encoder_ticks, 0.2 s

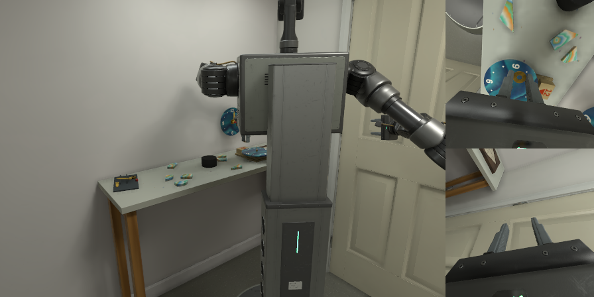R joints -53 25 55 136 -31 6 144, 311 -479 234, 97 16 -17, 17 3 98, 48. L joints 94 10 -111 84 -70 7 112, 555 104 128, 0 0 -100, 79 61 0, 25. Torso joints 797. Base. Camera -994 248 504, 96 -1 -26, -1 -100 -2
1441,2331,2674,3592,1698,2112,3682,48,3123,2166,784,3002,1248,2122,3318,25,797,0,0,2048

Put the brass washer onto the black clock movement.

1439,2334,2680,3597,1699,2110,3690,48,3128,2072,760,2867,1260,2177,3286,24,794,0,0,2048
